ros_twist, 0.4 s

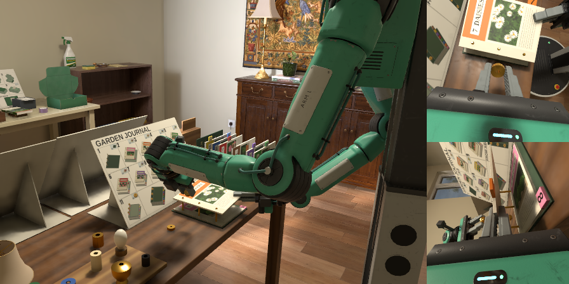R 374 -40 65, 98 20 -7, -4 -12 -99, 5. L 501 104 125, -14 -61 -78, -97 23 -1, 24. Base. Camera 131 1123 612, 26 -92 -29, -96 -28 3

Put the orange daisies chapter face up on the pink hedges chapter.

right_twist: {linear: {x: 0.000, y: -0.002, z: -0.064}, angular: {x: 0.00, y: 0.00, z: 0.00}}
right_gripper: {position: 0.000}
left_twist: {linear: {x: 0.000, y: 0.000, z: 0.000}, angular: {x: 0.00, y: 0.00, z: 0.00}}
left_gripper: {position: 0.001}
cmd_vel: {linear: {x: 0.000, y: 0.000}, angular: {z: 0.000}}
